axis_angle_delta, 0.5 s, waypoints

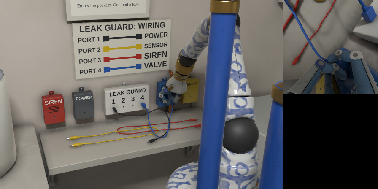R 600 -10 64, 32 14 -94, 94 10 34, 15, tips 0 28 102, 9 -4 124, -8 -4 124. Camera -657 500 613, 90 -27 -35, -29 -96 1

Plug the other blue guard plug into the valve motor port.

position: 1.2 0.2 -0.4; rotation: -0.46 -0.84 0.28 0.2; gripper: 0.1; thumb: 0.0 -0.2 -0.4; index: -1.5 0.3 -0.9; middle: 1.5 0.4 -0.8
